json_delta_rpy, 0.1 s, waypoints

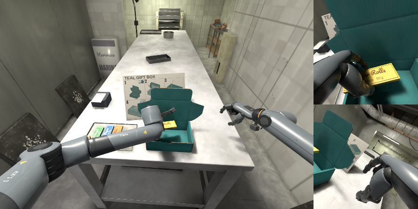R 675 -331 194, 35 28 -90, 84 33 43, 34, tips 17 12 124, 27 81 125, 6 44 75, -13 40 67. L 663 6 130, 9 -34 -94, -91 -40 5, 27, tips 16 -17 124, 26 -75 125, 6 -45 64, -14 -43 57. Base. Head 3 38. Camera 137 4 682, 79 4 -62, 5 -100 0

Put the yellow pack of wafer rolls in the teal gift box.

{"right": {"position": {"x": -0.5, "y": 0.3, "z": 0.3}, "thumb": {"thumb_x": -0.4, "thumb_y": -0.5, "thumb_z": 0.1}, "index": {"index_x": 0.1, "index_y": 0.2, "index_z": 0.0}, "middle": {"middle_x": 0.0, "middle_y": -0.2, "middle_z": 0.2}, "ring": {"ring_x": -0.2, "ring_y": 0.0, "ring_z": 0.3}}, "left": {"position": {"x": 8.5, "y": -39.0, "z": 0.2}, "rotation": {"roll": -0.6, "pitch": -0.5, "yaw": -14.1}, "grip": 0.12, "thumb": {"thumb_x": 3.0, "thumb_y": -16.1, "thumb_z": -2.2}, "index": {"index_x": -1.0, "index_y": 15.8, "index_z": -3.2}, "middle": {"middle_x": 0.0, "middle_y": -0.1, "middle_z": 0.0}, "ring": {"ring_x": 0.1, "ring_y": 0.0, "ring_z": -0.1}}, "base": {"forward": -0.1, "left": 0.0, "turn_left": 0.0}, "head": {"pan": 0.4, "tilt": 0.0}}
